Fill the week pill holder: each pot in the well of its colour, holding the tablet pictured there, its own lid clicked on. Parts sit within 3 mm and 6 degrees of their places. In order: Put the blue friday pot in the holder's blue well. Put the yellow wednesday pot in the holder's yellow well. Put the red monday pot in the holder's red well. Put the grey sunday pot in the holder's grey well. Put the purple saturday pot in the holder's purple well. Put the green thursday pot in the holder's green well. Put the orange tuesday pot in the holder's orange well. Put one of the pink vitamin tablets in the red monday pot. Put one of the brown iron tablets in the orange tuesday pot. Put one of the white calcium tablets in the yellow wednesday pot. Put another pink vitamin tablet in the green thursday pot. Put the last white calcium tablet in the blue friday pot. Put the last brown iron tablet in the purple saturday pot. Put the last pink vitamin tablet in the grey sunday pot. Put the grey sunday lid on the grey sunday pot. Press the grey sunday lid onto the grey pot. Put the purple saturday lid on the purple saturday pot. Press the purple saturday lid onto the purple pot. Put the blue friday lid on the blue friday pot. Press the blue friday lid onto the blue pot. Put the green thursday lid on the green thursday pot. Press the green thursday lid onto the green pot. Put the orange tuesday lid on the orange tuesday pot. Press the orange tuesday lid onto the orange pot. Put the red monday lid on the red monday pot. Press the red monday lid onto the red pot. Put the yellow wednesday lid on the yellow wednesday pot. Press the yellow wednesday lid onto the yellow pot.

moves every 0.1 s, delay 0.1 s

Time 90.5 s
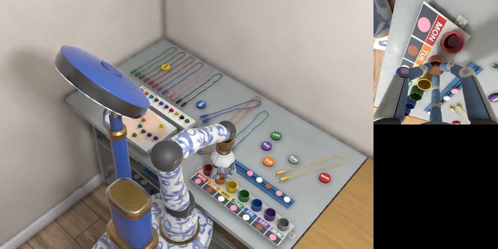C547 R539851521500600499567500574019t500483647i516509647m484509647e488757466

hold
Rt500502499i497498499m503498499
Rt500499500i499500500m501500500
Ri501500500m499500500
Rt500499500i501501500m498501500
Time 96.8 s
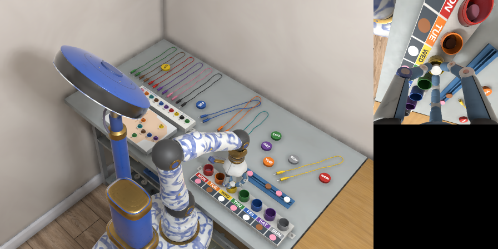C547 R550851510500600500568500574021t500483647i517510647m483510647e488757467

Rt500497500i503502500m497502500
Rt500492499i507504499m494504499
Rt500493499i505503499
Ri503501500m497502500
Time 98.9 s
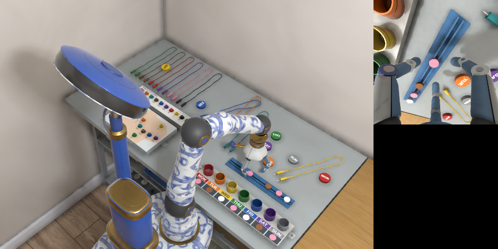C547 R571854532500600500569500572069t500457647i537521647m463521647e510757490

R500500500
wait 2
R499508500t500506500i494497500m505497500
R499515500t500511500i490494500m510494500
R500516501t500512500i489493500m511494500
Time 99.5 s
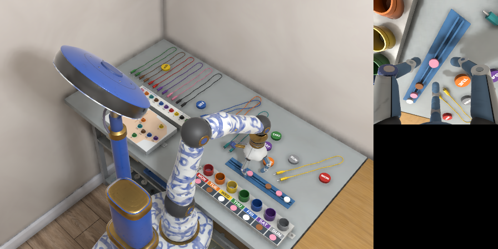C547 R571856532500600500569500572064t500460647i534520647m465520647e511758491

R500512500t500512500i489493500m511494500
R500507500t500512500i488493499m511494500
R500503500t500512500i488493499m511494500
Rt500512500i490494500m511494500
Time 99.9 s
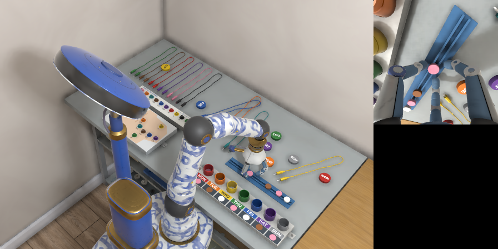C547 R571860532500600500569500572032t500476647i520511647m478513647e512758492

Rt500505500i495498500m505497500
Ri499500499m502499499
Rt500504498i495497497m506496497
R500498500t500505497i493496496m507496496
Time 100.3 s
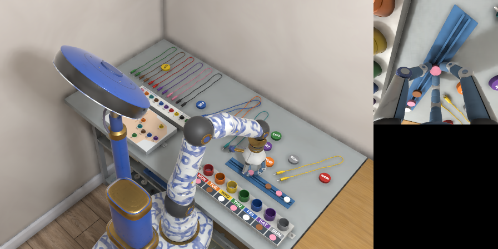C547 R571860532500600500569500572021t500482647i516509647m483510647e512758492

R500487499
R499475496
R495469483
R491469469499499500500
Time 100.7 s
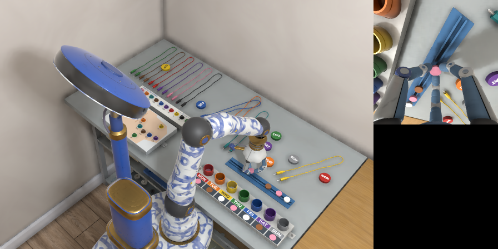C547 R571853531500600501569500572019t500483646i515508646m484510647e508757487

R487479456
R485491450
R485500449
R487506455
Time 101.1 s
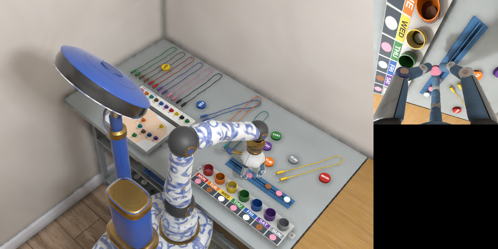C547 R565846512500600500568499573019t500483646i515508646m484510647e496756474

R491511468499499500500
R494513481
R497510491
hold
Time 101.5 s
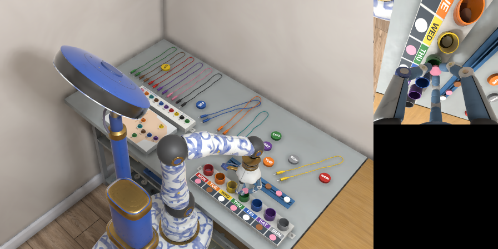C547 R561851500501600500568500574019t500483646i515508646m484510647e492756470

hold
hold
hold
R500499501
R499498501
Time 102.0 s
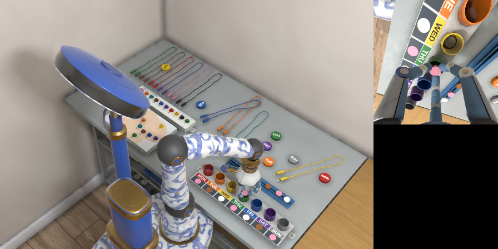C547 R561851500500600499568500574019t500483646i515508646m484510647e492756470

hold
hold
hold
Rt500503499i496498498m504497498
Rt500501500i498499500m501499500
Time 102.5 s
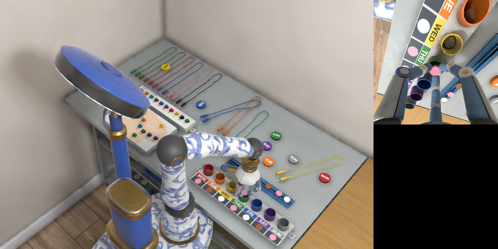C547 R561851500500600499568500574020t500483646i515508646m484510647e491757470

Rt500499500i501500500m499500500
Rt500499500i501501500m499501500
Rt500498500i502501500m499501500
Rt500498500i502501500m498501500
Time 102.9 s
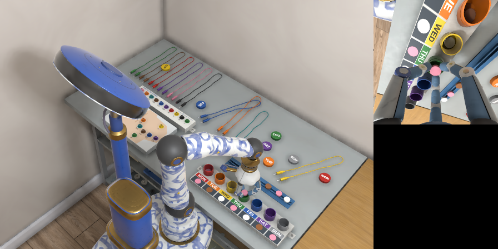C547 R561851500500600499568500574023t500481647i516509647m482511647e491756470

Rt500494500i505503500m495503500
Ri505503500
Rt500496500i504503500
Rm499500500
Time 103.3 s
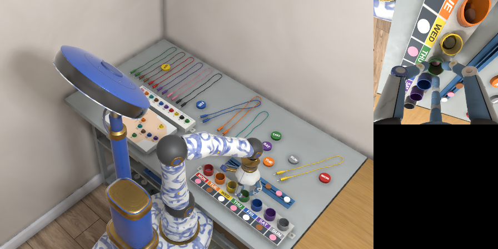C547 R561851500500600499568500574035t500475647i522512647m478513647e491756470

hold
hold
R506493500t500495500i504503500m496502500
R515487501t500489500i509505500m491505500
R530488501t500485500i513508500m487508500
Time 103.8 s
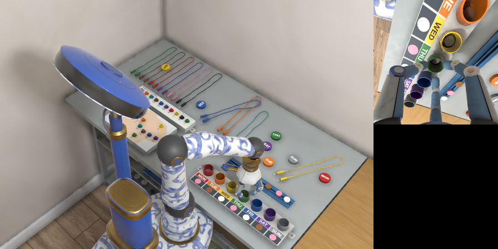C547 R563848500500600500568500574044t500470647i525515647m474515647e493756471

R542493501t500487500i512507500m489507500
R550497501501501500500
R550499501
R551501501
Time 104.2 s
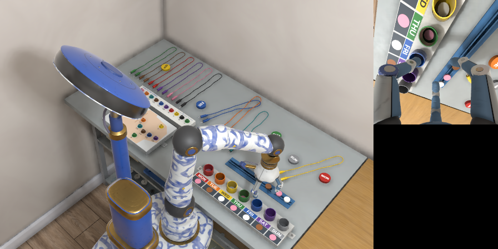C547 R580846500500600500568500573068t500457647i536521647m464521647e504756479

R550503501
R545508501
R537513501500501499500
R523516500
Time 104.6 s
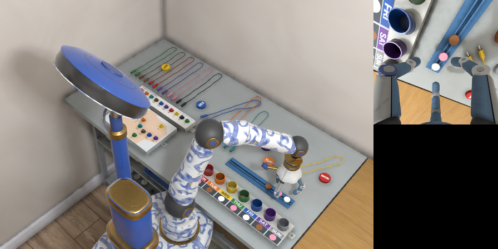C547 R601849500499600500568501573070t500457647i537522647m463522647e525761492

R512516500
R504510500
R500504500500500500500
hold
